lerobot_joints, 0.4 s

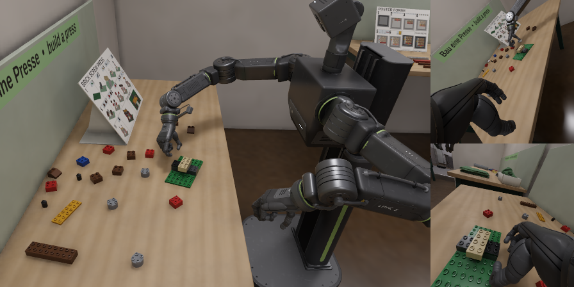R joints 78 27 -93 71 122 -50 -24, 550 -12 57, -36 23 -90, 51 86 2, 24, tips 13 14 91, 13 65 92, 5 37 62, -8 34 55, -18 33 50. L joints 101 118 -88 122 111 -72 -32, 311 440 202, 0 0 -100, -82 57 0, 40, tips 12 -13 104, 20 -65 105, 6 -65 105, -9 -34 56, -18 -33 50. Torso joints 614. Base. Camera 520 915 737, -10 -82 -56, -99 7 8
{"right_j1.pos": 77.8, "right_j2.pos": 27.3, "right_j3.pos": -92.9, "right_j4.pos": 71.3, "right_j5.pos": 121.6, "right_j6.pos": -49.6, "right_j7.pos": -24.4, "right_grip.pos": 30, "right_thumb_x.pos": 12.8, "right_thumb_y.pos": 14.2, "right_thumb_z.pos": 91.3, "right_index_x.pos": 13.2, "right_index_y.pos": 65.3, "right_index_z.pos": 91.8, "right_middle_x.pos": 5.0, "right_middle_y.pos": 36.6, "right_middle_z.pos": 62.2, "right_ring_x.pos": -8.3, "right_ring_y.pos": 33.8, "right_ring_z.pos": 55.1, "right_little_x.pos": -18.1, "right_little_y.pos": 33.1, "right_little_z.pos": 49.7, "left_j1.pos": 101.4, "left_j2.pos": 118.4, "left_j3.pos": -87.6, "left_j4.pos": 122.1, "left_j5.pos": 111.0, "left_j6.pos": -71.5, "left_j7.pos": -31.7, "left_grip.pos": 50, "left_thumb_x.pos": 12.4, "left_thumb_y.pos": -12.9, "left_thumb_z.pos": 104.1, "left_index_x.pos": 20.1, "left_index_y.pos": -65.5, "left_index_z.pos": 104.9, "left_middle_x.pos": 5.8, "left_middle_y.pos": -65.3, "left_middle_z.pos": 104.6, "left_ring_x.pos": -8.7, "left_ring_y.pos": -34.0, "left_ring_z.pos": 55.5, "left_little_x.pos": -18.0, "left_little_y.pos": -32.6, "left_little_z.pos": 49.6, "t1.pos": 614.3, "forward.pos": 0.0, "left.pos": 0.0, "turn_left.pos": 0.0}

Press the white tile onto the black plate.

{"right_j1.pos": 89.7, "right_j2.pos": 43.6, "right_j3.pos": -110.4, "right_j4.pos": 90.7, "right_j5.pos": 95.6, "right_j6.pos": -26.2, "right_j7.pos": 23.5, "right_grip.pos": 35, "right_thumb_x.pos": 12.5, "right_thumb_y.pos": 11.5, "right_thumb_z.pos": 91.0, "right_index_x.pos": 12.5, "right_index_y.pos": 67.7, "right_index_z.pos": 91.6, "right_middle_x.pos": 5.0, "right_middle_y.pos": 36.6, "right_middle_z.pos": 62.0, "right_ring_x.pos": -8.3, "right_ring_y.pos": 33.8, "right_ring_z.pos": 55.1, "right_little_x.pos": -18.0, "right_little_y.pos": 33.1, "right_little_z.pos": 49.8, "left_j1.pos": 101.4, "left_j2.pos": 118.2, "left_j3.pos": -87.5, "left_j4.pos": 121.9, "left_j5.pos": 111.1, "left_j6.pos": -71.6, "left_j7.pos": -31.8, "left_grip.pos": 49, "left_thumb_x.pos": 12.4, "left_thumb_y.pos": -12.8, "left_thumb_z.pos": 104.1, "left_index_x.pos": 20.0, "left_index_y.pos": -65.6, "left_index_z.pos": 104.9, "left_middle_x.pos": 5.8, "left_middle_y.pos": -65.4, "left_middle_z.pos": 104.6, "left_ring_x.pos": -8.7, "left_ring_y.pos": -34.0, "left_ring_z.pos": 55.6, "left_little_x.pos": -17.5, "left_little_y.pos": -32.5, "left_little_z.pos": 49.0, "t1.pos": 613.5, "forward.pos": -0.1, "left.pos": 0.2, "turn_left.pos": 0.0}
